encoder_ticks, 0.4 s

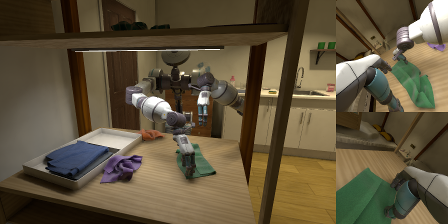R joints 117 6 -97 61 65 -49 41, 932 192 848, 2 1 -100, 90 43 2, 66, tips 21 15 153, 30 101 154, 6 101 154. L joints 85 51 -35 125 50 -103 52, 683 250 1033, 0 0 -100, -100 -8 0, 118, tips 21 11 153, 30 -127 154, 6 -128 154. Torso joints 379. Base. Camera 1790 268 1383, -94 -19 -27, -20 98 0
3375,2111,940,2745,2793,1486,2515,66,21,15,153,30,101,154,6,101,154,3020,2632,1648,3469,2621,875,2643,118,21,11,153,30,-127,154,6,-128,154,379,0,0,2048

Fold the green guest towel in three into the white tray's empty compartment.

3370,2110,940,2743,2789,1489,2516,66,21,14,153,30,101,154,6,101,154,3020,2632,1648,3469,2621,875,2643,118,21,11,153,30,-127,155,6,-128,154,379,0,0,2048
